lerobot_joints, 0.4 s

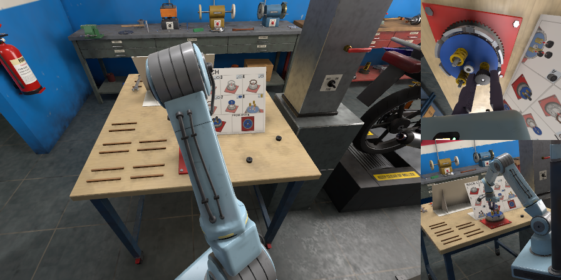R joints 6 31 -29 100 1 62 46, 511 -224 106, 1 0 -100, 97 -26 1, 25. Torso joints 457. Head -40 42. Camera 4 131 611, 57 -48 -67, -64 -76 0
{"j1.pos": 5.8, "j2.pos": 30.7, "j3.pos": -29.0, "j4.pos": 100.3, "j5.pos": 1.2, "j6.pos": 62.4, "j7.pos": 45.7, "grip.pos": 35, "t1.pos": 456.6, "pan.pos": -40.1, "tilt.pos": 42.0}

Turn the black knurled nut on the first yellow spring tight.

{"j1.pos": -3.3, "j2.pos": 34.8, "j3.pos": -44.9, "j4.pos": 100.9, "j5.pos": 10.8, "j6.pos": 66.0, "j7.pos": 89.2, "grip.pos": 21, "t1.pos": 456.6, "pan.pos": -40.0, "tilt.pos": 42.0}
